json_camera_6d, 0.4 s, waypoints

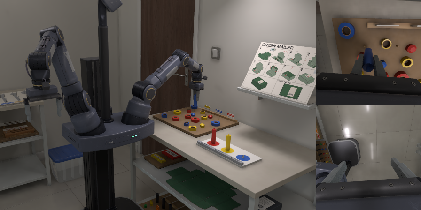R -461 44 1279, -1 95 30, -81 16 -56, 110. L 278 -47 2298, -1 96 30, 54 25 -80, 23. Base. Camera 754, 1 -96 -30
{"right": {"position": [-0.461, 0.044, 1.279], "rotation": [0.587, 0.247, -0.771, -0.810, 0.164, -0.563], "gripper": 0.110}, "left": {"position": [0.278, -0.047, 2.298], "rotation": [0.843, -0.151, 0.516, 0.538, 0.255, -0.804], "gripper": 0.023}, "base": [0.000, 0.000, 0.000]}

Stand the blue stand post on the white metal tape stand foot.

{"right": {"position": [-0.461, 0.045, 1.279], "rotation": [0.587, 0.248, -0.771, -0.810, 0.165, -0.563], "gripper": 0.110}, "left": {"position": [0.315, -0.016, 2.146], "rotation": [0.562, -0.239, 0.792, 0.827, 0.180, -0.532], "gripper": 0.017}, "base": [0.000, 0.000, 0.000]}
